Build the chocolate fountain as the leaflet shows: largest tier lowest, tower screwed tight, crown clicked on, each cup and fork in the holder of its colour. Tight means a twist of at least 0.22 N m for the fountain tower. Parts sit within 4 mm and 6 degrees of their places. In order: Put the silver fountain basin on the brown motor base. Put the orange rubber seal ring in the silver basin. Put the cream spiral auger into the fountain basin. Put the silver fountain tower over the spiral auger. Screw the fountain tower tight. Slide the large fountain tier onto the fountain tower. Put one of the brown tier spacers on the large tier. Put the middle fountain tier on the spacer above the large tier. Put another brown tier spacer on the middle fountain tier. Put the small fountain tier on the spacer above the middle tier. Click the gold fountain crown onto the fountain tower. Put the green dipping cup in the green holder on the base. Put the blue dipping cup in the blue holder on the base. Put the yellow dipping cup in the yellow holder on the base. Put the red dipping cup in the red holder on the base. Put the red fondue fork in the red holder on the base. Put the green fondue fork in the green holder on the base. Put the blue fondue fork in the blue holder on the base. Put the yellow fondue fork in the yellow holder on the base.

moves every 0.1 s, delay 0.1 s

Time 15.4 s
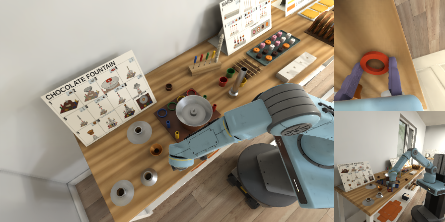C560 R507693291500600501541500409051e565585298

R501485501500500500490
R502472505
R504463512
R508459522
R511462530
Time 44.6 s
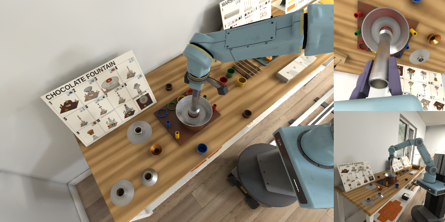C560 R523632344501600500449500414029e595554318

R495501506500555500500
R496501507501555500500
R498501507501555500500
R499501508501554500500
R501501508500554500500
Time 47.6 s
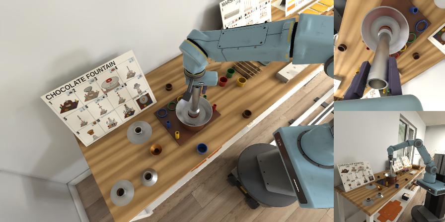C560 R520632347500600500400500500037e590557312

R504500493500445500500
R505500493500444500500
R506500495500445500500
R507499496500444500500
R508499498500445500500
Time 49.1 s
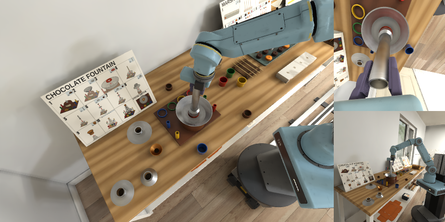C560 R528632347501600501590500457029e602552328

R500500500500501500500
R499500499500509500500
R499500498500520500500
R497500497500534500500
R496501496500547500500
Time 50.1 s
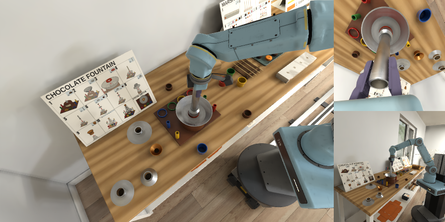C560 R525632344501600500495500400029e598553321

R493501503500554500500
R494501504500553500500
R495501505500552500500
R496501506500552500500
R497501507500553500500
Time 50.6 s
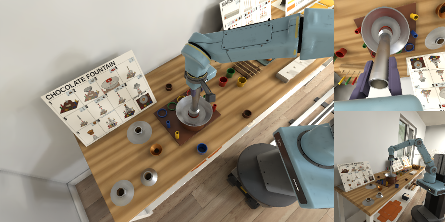C560 R522632345500600500414500450029e593555316

R499501508500554500500
R500501508500554500500
R501501508500553500500
R503501507500553500500
R504501507500552500500
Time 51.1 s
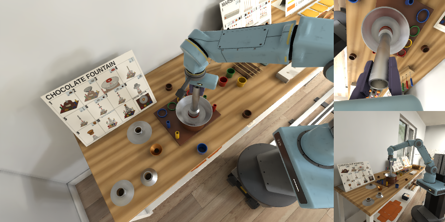C560 R521632349500600500411500546029e589558310

R505501506500553500500
R506501505500550500500
R506501504500546500500e497502490
R505501502500536500500e498501492
R505501501500528500500
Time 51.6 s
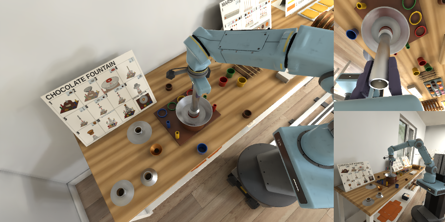C560 R523632351499600500481499598029e587560304

R504501501500522500500
R504501501500520500500
R503501500500516500500
R502501500500513500500
R501501500500508500500
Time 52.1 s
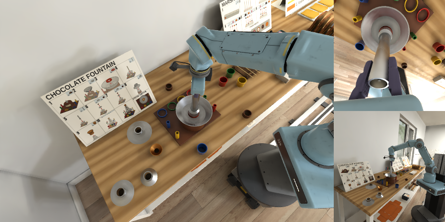C560 R525632351499600501517499599030e586560300

hold
hold
R501501500500504499500
R501501500500507499500
R501501500500508500500
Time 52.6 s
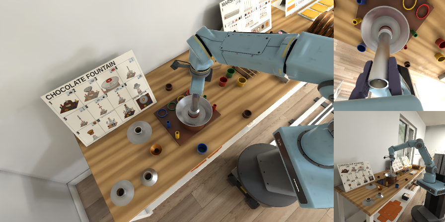C560 R525632351500600501524499597030e585561300

R501501500500508500500
R501501500500506500500
hold
hold
R500501500500504500500
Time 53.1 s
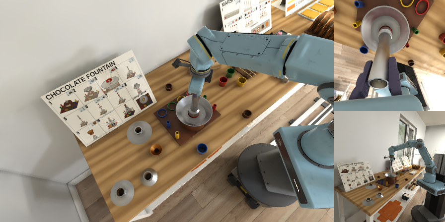C560 R525632351499600501532500595030e585561299

R501501500500507500500
R501501500500508500500
R501501500500507500500
R500501500500504500500
hold
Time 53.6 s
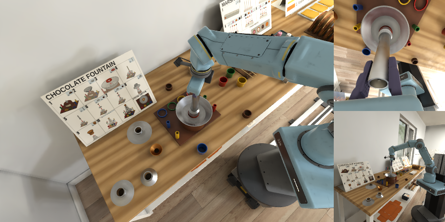C560 R526632351499600501542500591029e585561298

hold
R500501500500504500500
R501501500500507500500
R501501500500508500500
R501501500500507500500
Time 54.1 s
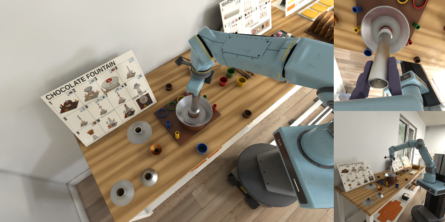C560 R526632351499600501548500588029e584562297

R500501501500505500500
R500501501
hold
hold
R500501501500501500515
R500501501500501500513
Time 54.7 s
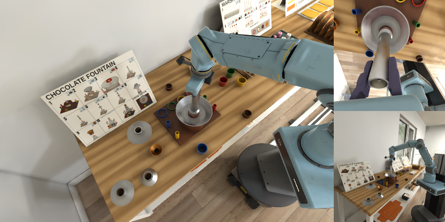C560 R526632351499600501552500586029e584562296

hold
hold
R500498500
R500495501
R501487502
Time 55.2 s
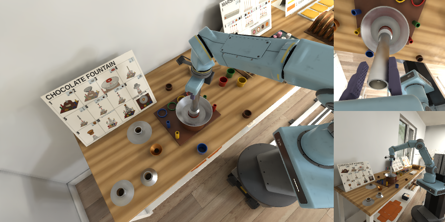C560 R526632351499600501552500585042e584562296

R501478502
R498472500501500500500
R491472498502500502500
R479482496503499505512
R467498493504499508500
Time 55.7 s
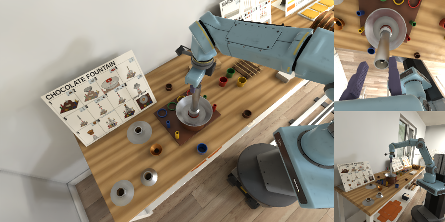C560 R525621351498600503552499585042e587560297

R459514491505499510500
R458525491506498511500
R460533492506498511500
R462537492506498512500
R464538492506498512500
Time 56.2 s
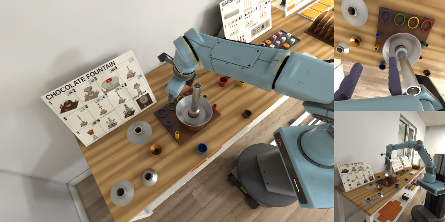C560 R505628348481597512550499587054e579568293

R465539492506498512500
R466540493506498512500
R467540493506498513500
R468539494506499512500
R468541493506499512500
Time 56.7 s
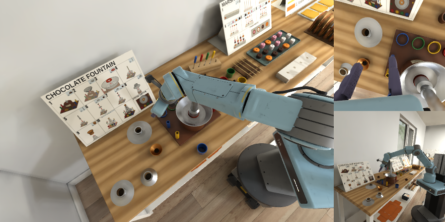C560 R485649345460589522547499588054e569580288

R469541493506498512500
R469540494506498513500
R469539494505498513500
R469540493505498512500
R473534494505499510500
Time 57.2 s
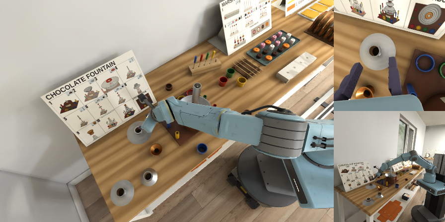C560 R468670341442576530545499589054e560595288

R480525496504499508500
R488514498502499506500
hold
hold
hold
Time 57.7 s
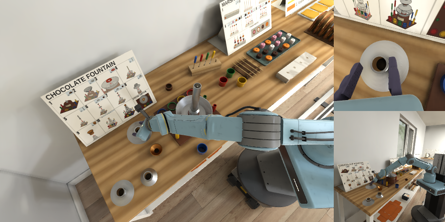C560 R459682340433566533543499590054e556604294

hold
R499505499
R499510498
R499512498
R499509499501500500500
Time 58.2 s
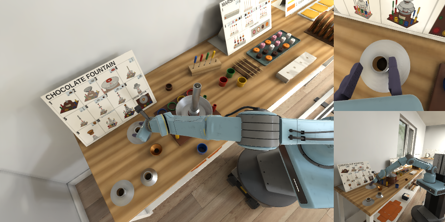C560 R459684339433566533543499590054e556605295

R499507498
R499505498
hold
R500501500
R500500500500500500460
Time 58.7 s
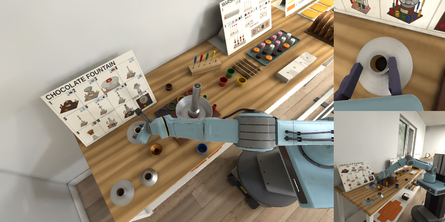C560 R458687339433566533543498590054e555608295

R500500500500500500460
R500500499500500500460
R500500500500500500460
hold
hold
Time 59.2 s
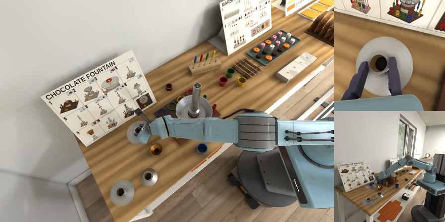C560 R458687339433566533543498590039e555608295

R500499500
R500493500
R500484500
R504469501500498500500
R508459502500496500500
R514452505500495500500
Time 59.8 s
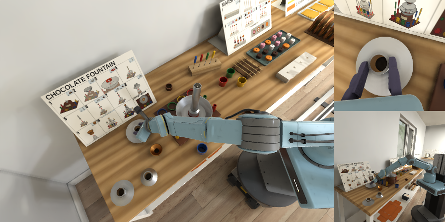C560 R459680338432566532542498591039e557603293

R520452505499493500500
R525451506499492500500
R527451507500492500500
R528453506500492500500
R529455507500493499500e536461521
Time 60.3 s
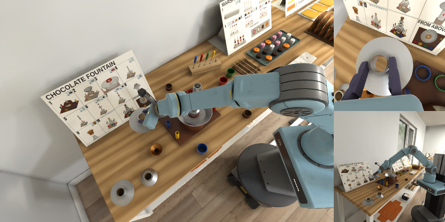C560 R470654341429566524530499595039e571576307

R530456508500493499500e537464517
R533454508500492499500e541464515
R535454509499492500500e541468512
R534459509499492500500e540472509
R536460509500492500500
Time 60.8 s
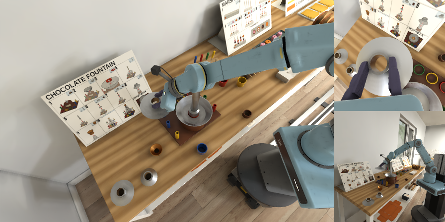C560 R487630345427567513517499599039e592556315

R538462510500492500500
R540466511500492499500
R543471511499493499500
R545483512499493500500
R543497512500493500500
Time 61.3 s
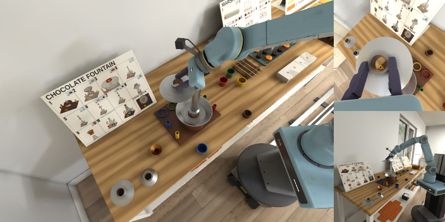C560 R508611349426567502502499600039e615544317

R533508509500494500500
R520512505499496499500
R509509503499498499500
R503503501500499500500
hold
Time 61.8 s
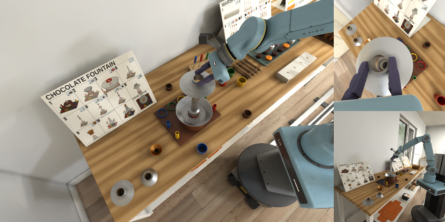C560 R523613353426567495493500600039e624541319

hold
R500503500
R501507501
R501510501
R500513500
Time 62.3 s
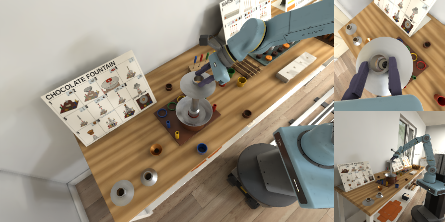C560 R524614353426567495493499600039e624541320

R500520500
R500526500
R500532500
R500536500
R500538501
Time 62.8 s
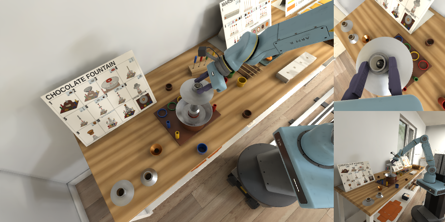C560 R524626353426567495493499600039e619543324

R501538500
R501538500
R500536500
R500529499
R500521500
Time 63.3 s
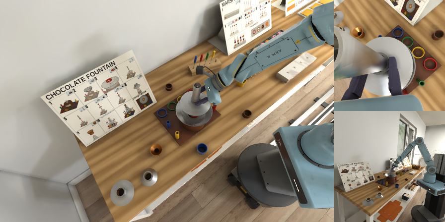C560 R524647353426567495493499600039e608550331

R501514500
R500508500e496504504
R500503500e499502504
hold
hold
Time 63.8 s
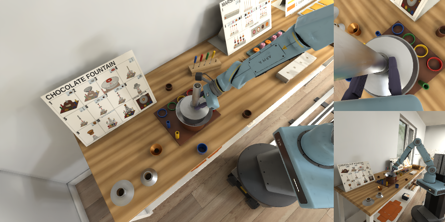C560 R524654353426567495493499600039e604553334

hold
R500502500501500500514
R500502500501500500513
R500501500500500500500
hold
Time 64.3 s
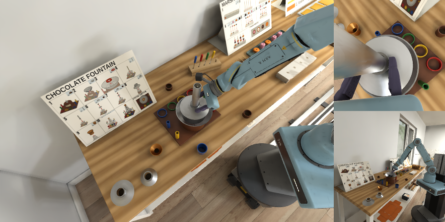C560 R524654353425567496493499600052e603553333

R501499500
R504497501
R509492503
R516485505
R519483512500501500500
R518487523500504500500
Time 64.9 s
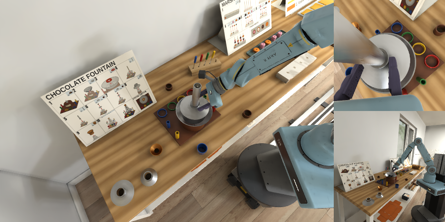C560 R528651354426567495493499600052e608551333

R510496536500507500500
R501506545500508500500
R492515549500509500500
R485520548500510500500
R480523544500511500500e477524524
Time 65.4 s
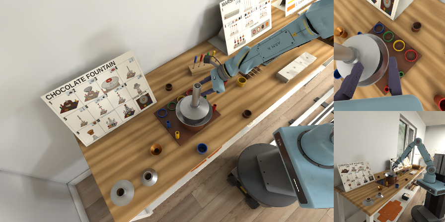C560 R532650373425567504505499600052e609552339

R477525540500510500500
R475527537500510500500
R471529534500510500500
R468531530500510500500
R466531526500510500500
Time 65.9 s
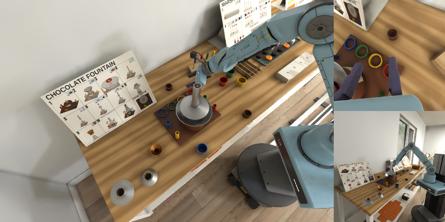C560 R520664395428567518523499597052e595567351

R463531521500510500500
R462531516501510500500
R467526510501509500500
R474519504500506500500
R485510502500504500500
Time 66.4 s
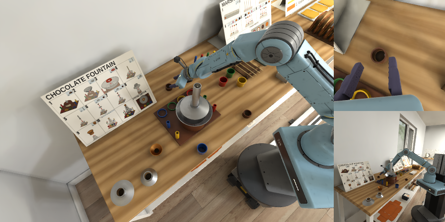C560 R502681406432567530540499592052e578587353

R492505500
hold
R500499500
hold
hold
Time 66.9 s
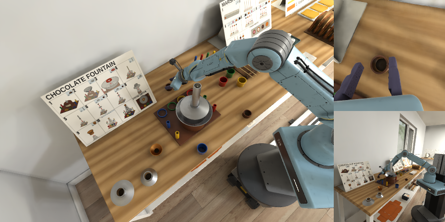C560 R498683407434567533543499590052e575592352

R500506499
R500511499
R499514498
R499514498500500501500
R499511497
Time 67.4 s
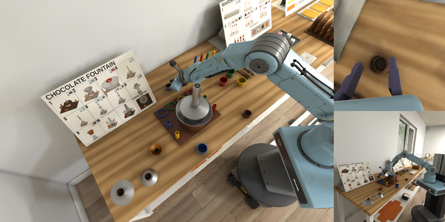C560 R498687407434567533543499590052e573594351

R499507499
R499503499
hold
hold
R500500500500500500460
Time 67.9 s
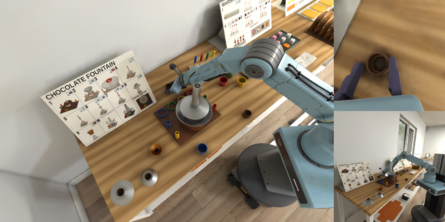C560 R497690406433567533543499590052e571597350

R500500500500500500460
R500500500500500500460
R500500500500500500460
R500500500500500500490
R500500500500500500490
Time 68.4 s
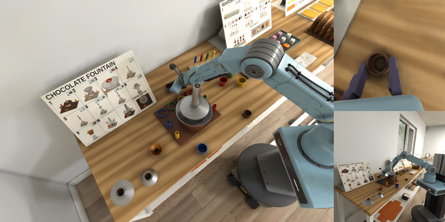C560 R497691406433567533543499590039e571597350

R500498500500500500490
R500493500
R501485500
R501472499500501500500
R502461496500502500500
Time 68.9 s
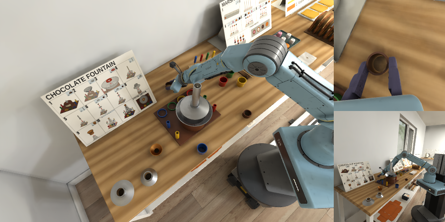C560 R497686406433567533543499590039e572594350

R505455492500504499500
R508453488500505499500
R510452483500505500500
R512454480500505500500
R513456479500505500500
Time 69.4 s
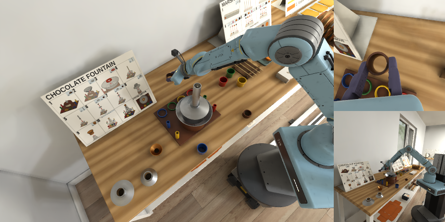C560 R501661399436566538550499586039e581576342

R515457476500506500500
R516459474500506500500
R516460473500505499500
R517460472500505499500
R517461471500505500500
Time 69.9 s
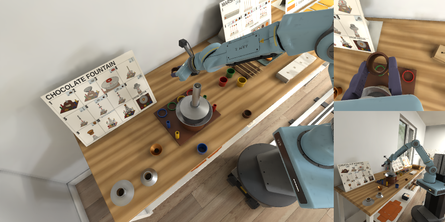C560 R509638386440567544559499581039e592558326

R518463469500506500500
R519465467500506500500
R520469466500505500500
R521472464500505499500
R523479462500505499500e532486477
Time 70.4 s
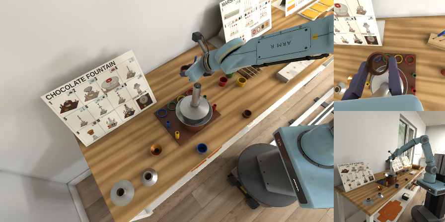C560 R519619368444566550566500575039e608546309

R522488462500505500500e528489480
R518498470500505500500e519494485
R511504479
R505505490
R502502497
